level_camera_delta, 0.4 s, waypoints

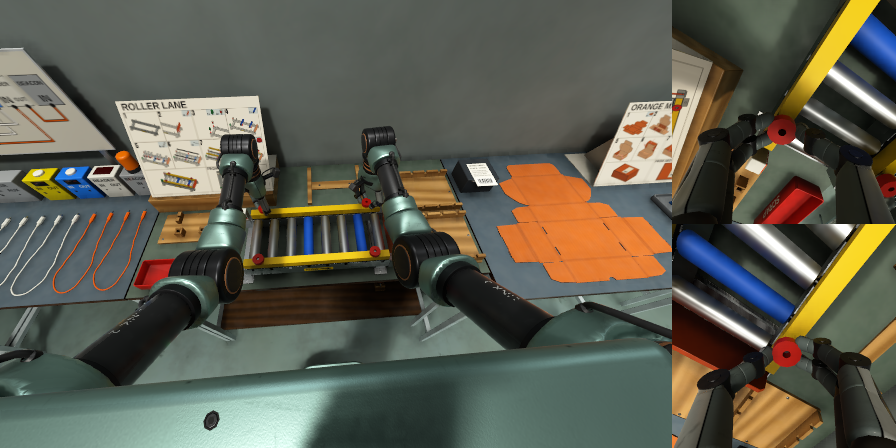R 103 629 507, 0 100 -1, -67 0 74, 21, tips 0 -19 145, 12 20 146, -12 19 146. L -234 630 482, 0 100 0, 54 0 -84, 20, tips 0 18 144, 12 -18 146, -12 -18 146. Base. Camera 731, 0 83 56, 100 0 0

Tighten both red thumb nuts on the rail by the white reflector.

R497499501500603499485t500534481i500473488m500475489 L498499500500602499485t500469483i500525489m500526489 B500500500
